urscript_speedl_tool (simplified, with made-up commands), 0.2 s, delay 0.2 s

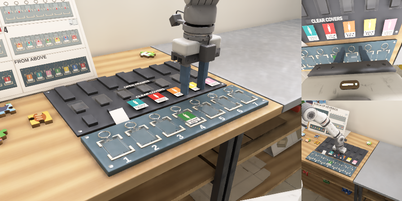R 110 280 598, 1 100 0, 81 -1 58, 44. Camera 317, 1 47 88, 100 -2 0

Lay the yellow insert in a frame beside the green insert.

speedl(in_tool([0.080, 0.087, 0.032, 0.02, -0.01, 0.00]), a=5)
rq_move(154)
